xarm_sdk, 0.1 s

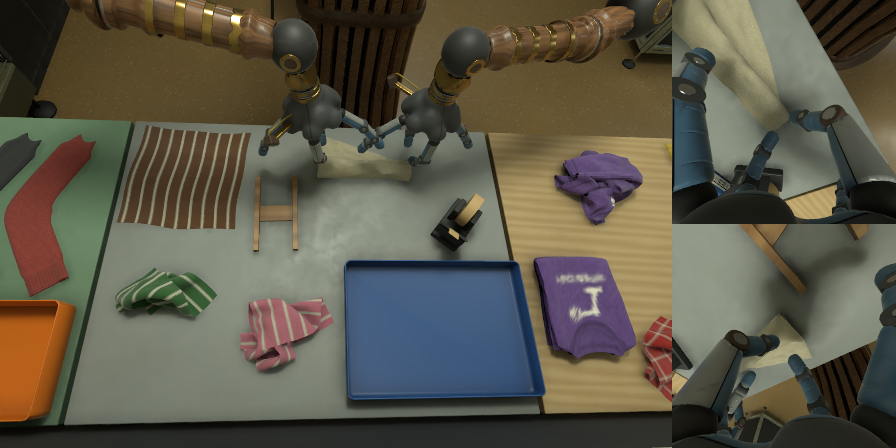R 407 -106 82, 4 20 -98, -100 -3 -4, 25, tips 0 -23 179, 139 0 161, 0 22 179, -134 -16 163. L 392 115 64, 6 -8 -99, -99 -13 -5, 29, tips 0 25 179, 124 6 172, 0 -25 179, -146 0 157. Base. Camera 890 -125 800, -37 7 -93, 1 100 7
right.set_servo_cartesian([407.4, -106.3, 81.6, -177.5, 11.4, -87.6])
right.set_gripper_position(111)
right.move_thumb(0.0, -22.6, 179.2)
right.move_index(139.1, 0.0, 161.0)
right.move_middle(0.0, 22.4, 178.9)
right.move_ring(-134.5, -16.2, 163.4)
left.set_servo_cartesian([392.3, 114.8, 64.3, -177.2, -5.1, -82.6])
left.set_gripper_position(128)
left.move_thumb(0.0, 24.5, 179.1)
left.move_index(124.5, 6.1, 171.7)
left.move_middle(0.2, -24.5, 179.2)
left.move_ring(-145.7, -0.1, 157.2)
base.move(0.0, 0.0, 0.0)

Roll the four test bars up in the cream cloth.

right.set_servo_cartesian([397.1, -94.3, 70.8, -176.1, 5.2, -80.7])
right.set_gripper_position(110)
right.move_index(139.8, 0.0, 160.4)
right.move_middle(0.0, 21.9, 178.7)
right.move_ring(-139.5, -11.3, 160.1)
left.set_servo_cartesian([395.2, 107.5, 68.4, -178.2, -5.3, -80.5])
left.set_gripper_position(126)
left.move_thumb(0.0, 24.8, 179.2)
left.move_index(130.5, 0.2, 167.9)
left.move_middle(0.3, -24.4, 179.2)
left.move_ring(-145.8, -0.1, 157.1)
base.move(0.1, 0.0, 0.0)
